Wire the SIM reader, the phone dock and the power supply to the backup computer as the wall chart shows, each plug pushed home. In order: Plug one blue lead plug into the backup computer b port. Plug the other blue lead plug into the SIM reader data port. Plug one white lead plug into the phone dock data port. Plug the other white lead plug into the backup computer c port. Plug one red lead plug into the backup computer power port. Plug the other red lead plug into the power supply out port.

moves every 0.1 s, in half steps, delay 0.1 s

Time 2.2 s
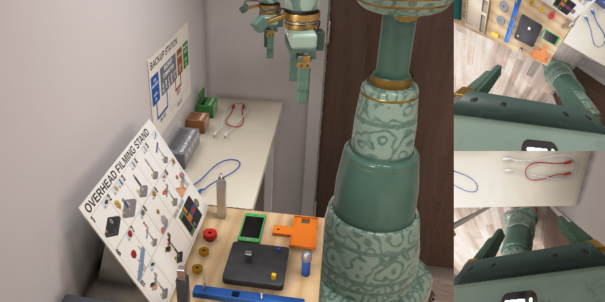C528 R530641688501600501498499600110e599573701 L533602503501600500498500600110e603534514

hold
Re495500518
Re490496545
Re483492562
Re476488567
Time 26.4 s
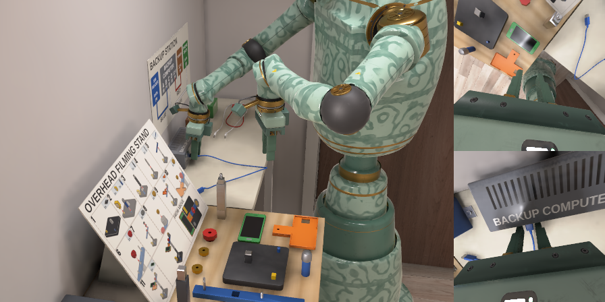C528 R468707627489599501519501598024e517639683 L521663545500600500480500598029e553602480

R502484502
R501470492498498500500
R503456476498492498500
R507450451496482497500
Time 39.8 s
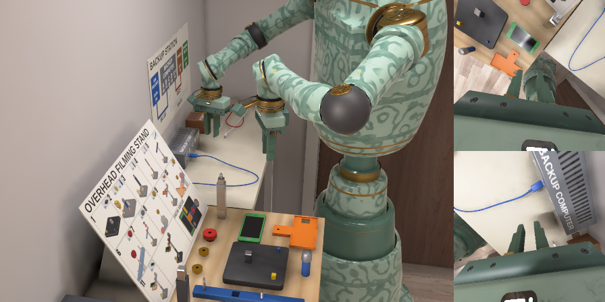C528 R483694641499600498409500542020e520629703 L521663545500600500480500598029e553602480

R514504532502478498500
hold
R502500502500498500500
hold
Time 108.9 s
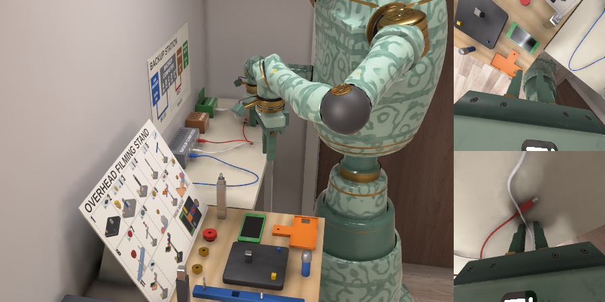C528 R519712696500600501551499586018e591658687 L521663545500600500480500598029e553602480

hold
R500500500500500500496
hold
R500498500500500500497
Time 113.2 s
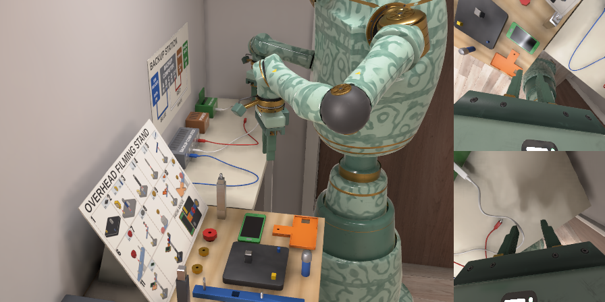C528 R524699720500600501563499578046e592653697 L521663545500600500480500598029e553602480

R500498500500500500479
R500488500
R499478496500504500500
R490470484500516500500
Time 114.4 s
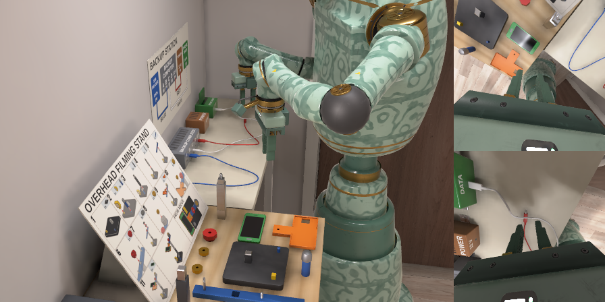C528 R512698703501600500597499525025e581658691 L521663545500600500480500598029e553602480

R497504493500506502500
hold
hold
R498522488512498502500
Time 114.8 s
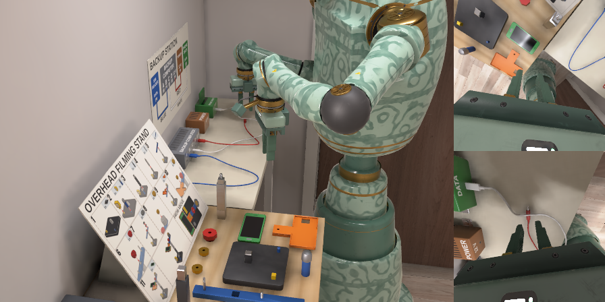C528 R511700701500600500599500517025e581659688 L521663545500600500480500598029e553602480

R497544477522498503500
R497550479
R499542492
R502530502502500500500
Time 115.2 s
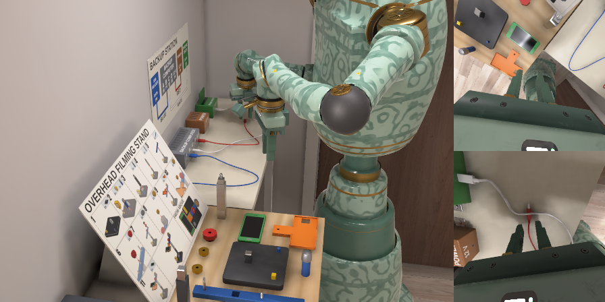C528 R510706698499599510598500518025e582660685 L521663545500600500480500598029e553602480

R503516508
R500506516
R501500522
R501500520
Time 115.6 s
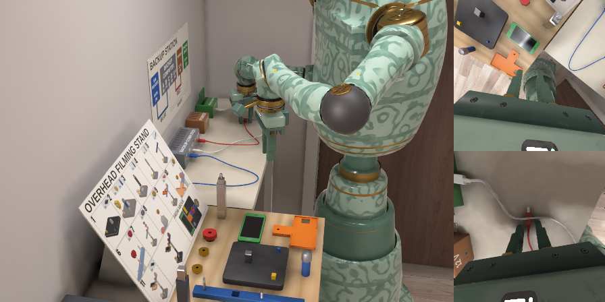C528 R510711699499599511598499518025e583659687 L521663545500600500480500598029e553602480

R502502514
R501504508
R499506504
hold
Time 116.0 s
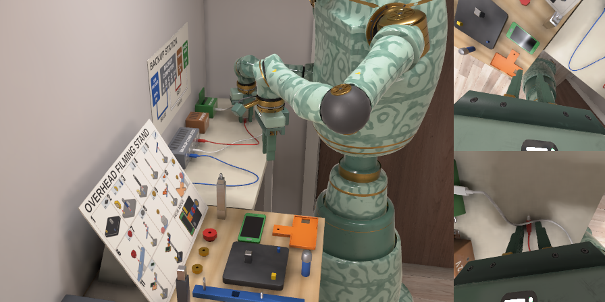C528 R510711703499599511598499518025e583659688 L521663545500600500480500598029e553602480

R500504500
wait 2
R500502500500500502475
R500500500
hold
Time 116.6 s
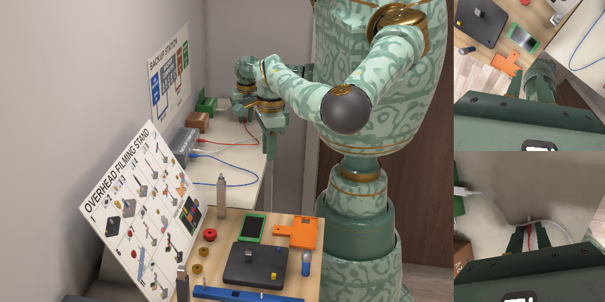C528 R511712703499599511598499518021e583659689 L521663545500600500480500598029e553602480

hold
R500498500
hold
hold
R500500500
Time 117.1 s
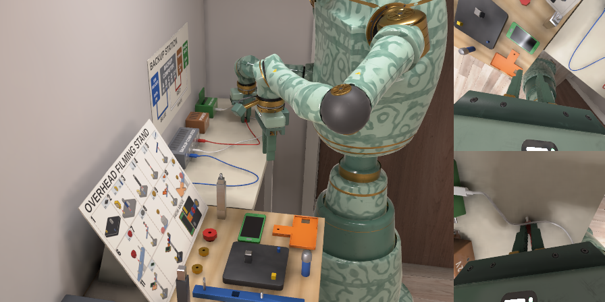C528 R510712703498599511598500518009e583659689 L521663545500600500480500598029e553602480

R500500498
R499498490
R501496478
R502490460
R502486444500498500500
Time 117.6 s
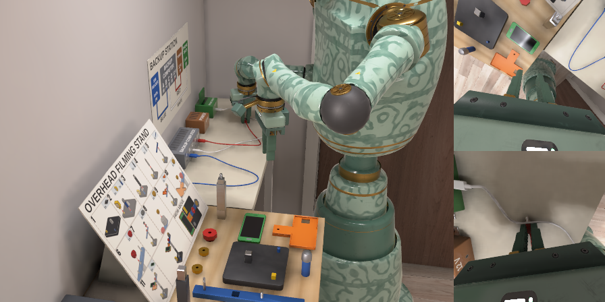C528 R510711700498599511598500518009e583659687 L521663545500600500480500598029e553602480

R496478443500490498500e495508477
R487472450500478498500
R474468472500458500500
R462466495500442500500
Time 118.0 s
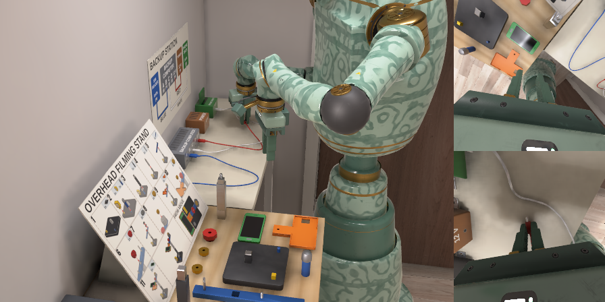C528 R509706689497599511596500529009e583661683 L521663545500600500480500598029e553602480

R454472512500432500500
R451480517500428500500
R449490517500428500500
R451500517500428502500
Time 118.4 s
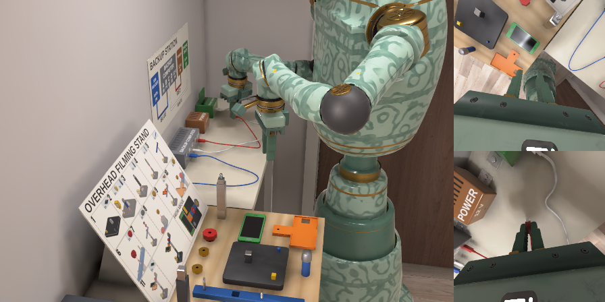C528 R499701691493599509571499571009e575658692 L521663545500600500480500598029e553602480

R451504517500430502500
R455504518500436502500
R466504513500450502500
R479502509500466502500
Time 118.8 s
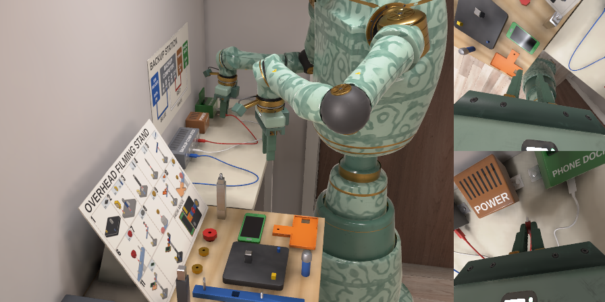C528 R489702694489599504530499595009e567653702 L521663545500600500480500598029e553602480

R490500503500482502500
hold
hold
hold
R497500490
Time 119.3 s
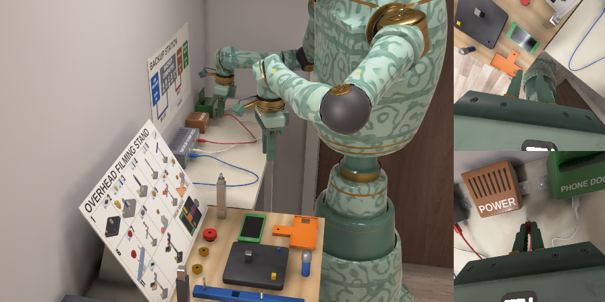C528 R487702695488599503519500598009e565651705 L521663545500600500480500598029e553602480

R495500477
R491502462
R488504456
R487512466
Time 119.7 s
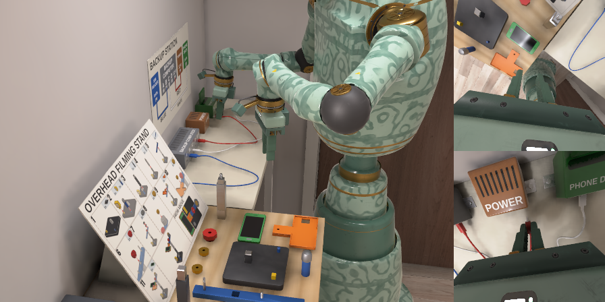C528 R486703691488599503519500598009e563653703 L521663545500600500480500598029e553602480

R487520478
R487522490
R491516495
R496508499500500500500
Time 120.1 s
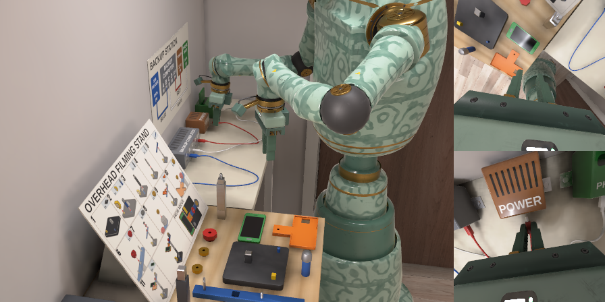C528 R483706685488599503519500598009e560654699 L521663545500600500480500598029e553602480

hold
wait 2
R500500500
R496500499
R494500499
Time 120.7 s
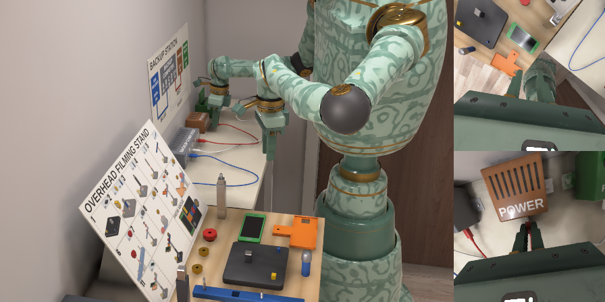C528 R483708685488599503519500598009e560654699 L521663545500600500480500598029e553602480

R492500501
R490498503
R488498502
R488498502
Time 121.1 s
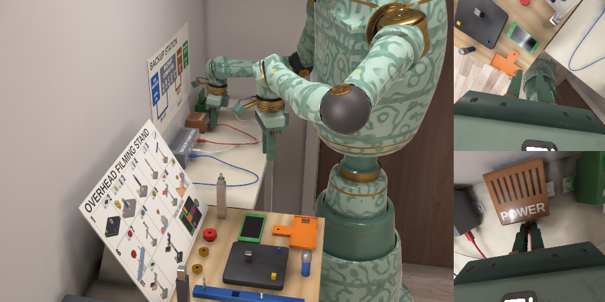C528 R481708685489599503519500598009e558654698 L521663545500600500480500598029e553602480

R486498502
R483498504
R483498504
R483498504
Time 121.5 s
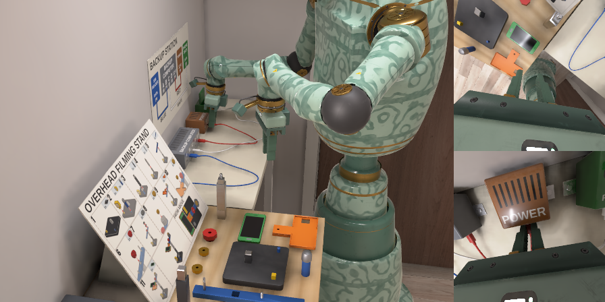C528 R480708686490599503519499598009e556654698 L521663545500600500480500598029e553602480

R483498504
hold
hold
hold
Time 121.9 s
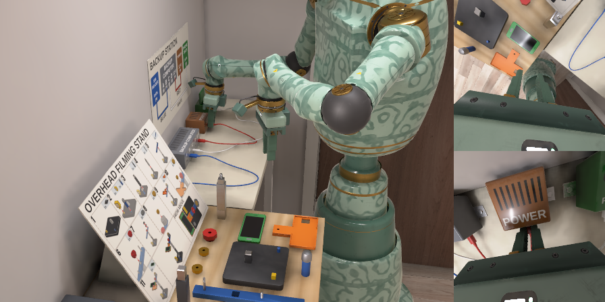C528 R479708686490599503519499598009e555654698 L521663545500600500480500598029e553602480

R494498501
R498498500
R500500500
R504500499
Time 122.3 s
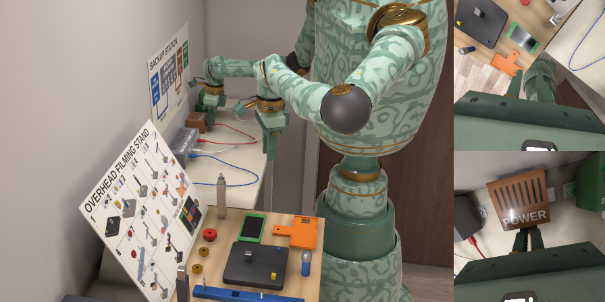C528 R479708686489599503519499598009e556654698 L521663545500600500480500598029e553602480

hold
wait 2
R502498500500500500500
hold
hold
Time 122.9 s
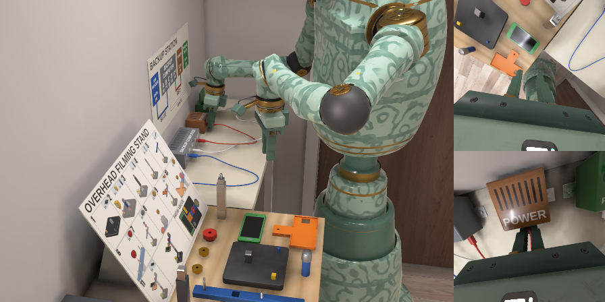C528 R479708686488599503519499598009e557654698 L521663545500600500480500598029e553602480

hold
R502498500500500500519
hold
hold
hold
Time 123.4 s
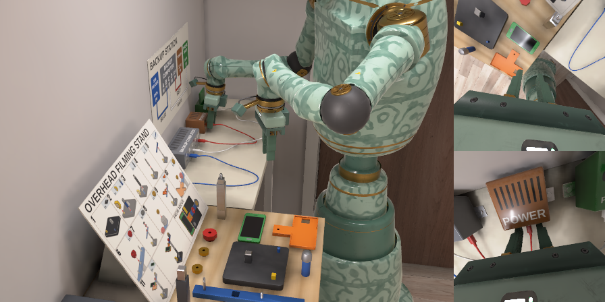C528 R479708686488599503519499598028e557654698 L521663545500600500480500598029e553602480

hold
R502494500
R504486499500500498500
R508470499
R510452497498500498500
R521434495499500494500
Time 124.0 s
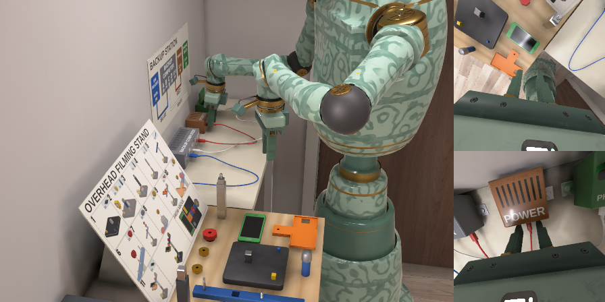C528 R480705686489599503519499598028e557654699 L521663545500600500480500598029e553602480

R533420495497500490500
R544412492498500488500
R549410493498498488500e491454563
R543426494498498488500e485438579
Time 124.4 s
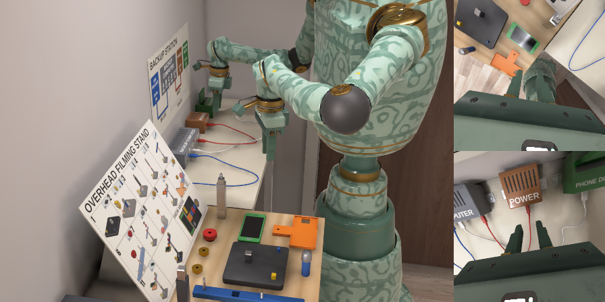C528 R486689684494600501520500598028e557651703 L521663545500600500480500598029e553602480

R533450497497500490500e482440566
R519474497
R507490497499500496500
R502498498
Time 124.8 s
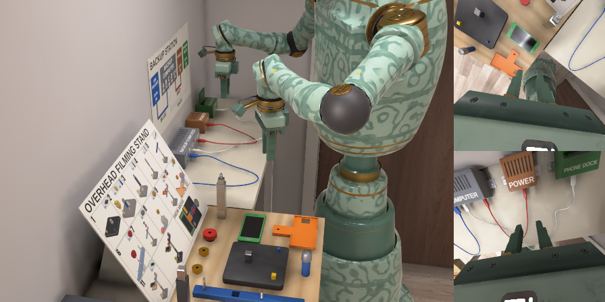C528 R492678683499600501519499598028e555641716 L521663545500600500480500598029e553602480

hold
hold
hold
hold
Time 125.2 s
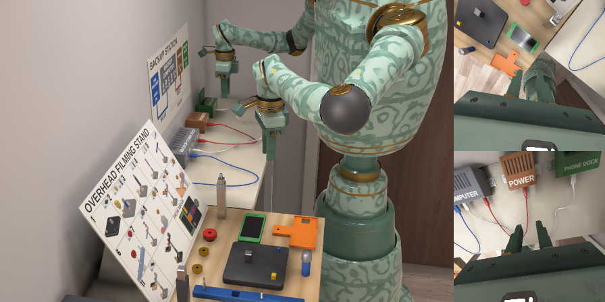C528 R492678683500600500519500598028e554640716 L521663545500600500480500598029e553602480

hold
hold
hold
hold
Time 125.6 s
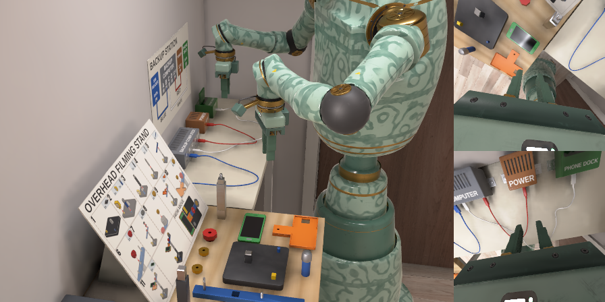C528 R492678683500600500519500598028e554640716 L521663545500600500480500598029e553602480

hold
hold
hold
hold
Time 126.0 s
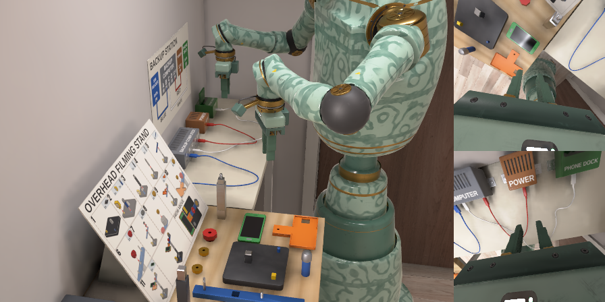C528 R492678683500600500519500598028e554640716 L521663545500600500480500598029e553602480

done
